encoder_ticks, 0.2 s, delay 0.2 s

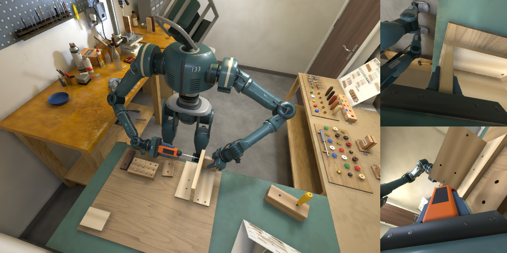R joints 24 39 -67 91 -27 43 -71, 344 3 107, 0 100 0, 64 0 -77, 42. L joints 50 71 -83 112 -87 49 121, 346 228 76, 0 -49 -87, 100 -1 0, 18. Torso joints 482. Base. Camera 907 216 978, -66 -14 -74, -26 96 5
2324,2489,1286,3078,1746,2543,1243,42,2622,2850,1100,3324,1054,2601,3419,18,482,0,0,2048

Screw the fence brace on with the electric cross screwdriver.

2330,2477,1281,3077,1742,2532,1251,32,2610,2833,1091,3303,1048,2586,3413,0,480,0,0,2048
